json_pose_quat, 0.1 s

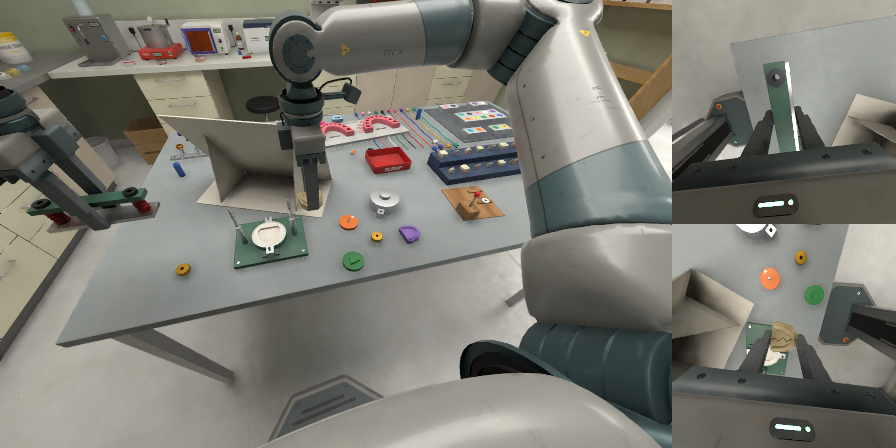R 505 -90 179, 0 0 -100, -100 9 0, 47. L 550 297 200, 0 0 -100, 100 -8 0, 40. Camera 131 -23 502, 64 -21 -74, -31 -95 0
{"right": {"position": [0.505, -0.090, 0.179], "rotation": [0.002, -0.674, 0.739, 0.000], "gripper": 0.047}, "left": {"position": [0.550, 0.297, 0.200], "rotation": [0.001, 0.736, 0.677, 0.001], "gripper": 0.040}}

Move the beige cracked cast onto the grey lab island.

{"right": {"position": [0.494, -0.160, 0.166], "rotation": [-0.002, -0.674, 0.739, 0.000], "gripper": 0.038}, "left": {"position": [0.550, 0.297, 0.203], "rotation": [0.001, 0.736, 0.677, 0.002], "gripper": 0.030}}
